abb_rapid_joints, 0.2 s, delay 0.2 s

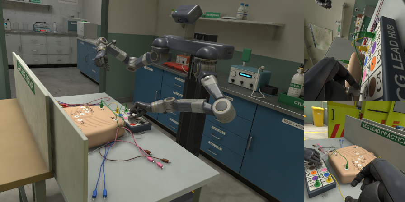R joints 79 70 -56 84 118 -96 -23, 415 -323 257, -19 50 -85, 75 63 21, 11, tips 15 28 124, 15 65 125, 7 44 74, -10 40 66, -21 39 59. L joints 65 60 -130 119 -36 -28 50, 426 39 59, 70 -14 -70, -25 87 -42, 0, tips -3 -40 120, 16 -55 125, 6 -45 63, -10 -43 56, -22 -42 51. Torso joints 543. Base. Camera 1071 1078 590, -57 -76 -33, -82 57 10
T_ROB_R: MoveAbsJ [78.5,69.9,-56.1,83.6,117.7,-95.9,-23.0], vmax, fine, tool0;
T_ROB_R: g_MoveTo 11.5;
T_ROB_R: Set_thumb [15.0,28.1,124.0];
T_ROB_R: Set_index [15.0,65.5,125.1];
T_ROB_R: Set_middle [6.6,43.7,73.8];
T_ROB_R: Set_ring [-9.9,40.0,65.8];
T_ROB_R: Set_little [-21.0,39.0,59.4];
T_ROB_L: MoveAbsJ [65.1,59.9,-129.6,118.6,-35.7,-27.8,50.0], vmax, fine, tool0;
T_ROB_L: g_MoveTo 0.0;
T_ROB_L: Set_thumb [-2.5,-40.4,120.1];
T_ROB_L: Set_index [16.3,-54.7,125.5];
T_ROB_L: Set_middle [6.5,-45.0,62.7];
T_ROB_L: Set_ring [-10.1,-43.2,55.6];
T_ROB_L: Set_little [-22.0,-41.8,50.6];
Set_torso [543.0];
Set_base [0.0,0.0,0.0];

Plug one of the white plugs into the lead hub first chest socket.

T_ROB_R: MoveAbsJ [78.6,69.9,-56.0,83.7,117.7,-96.0,-23.0], vmax, fine, tool0;
T_ROB_R: g_MoveTo 11.8;
T_ROB_R: Set_thumb [14.7,27.7,124.0];
T_ROB_R: Set_index [15.0,65.2,125.0];
T_ROB_R: Set_middle [6.6,43.7,73.9];
T_ROB_R: Set_ring [-9.9,39.9,65.8];
T_ROB_R: Set_little [-20.7,39.0,59.4];
T_ROB_L: MoveAbsJ [62.3,62.2,-128.8,119.5,-32.0,-30.5,49.1], vmax, fine, tool0;
T_ROB_L: g_MoveTo 7.0;
T_ROB_L: Set_thumb [3.1,-29.7,122.0];
T_ROB_L: Set_index [15.4,-65.1,125.6];
T_ROB_L: Set_middle [6.5,-45.0,64.7];
T_ROB_L: Set_ring [-10.1,-42.2,57.6];
T_ROB_L: Set_little [-22.0,-40.8,51.6];
Set_base [0.0,0.1,0.0];
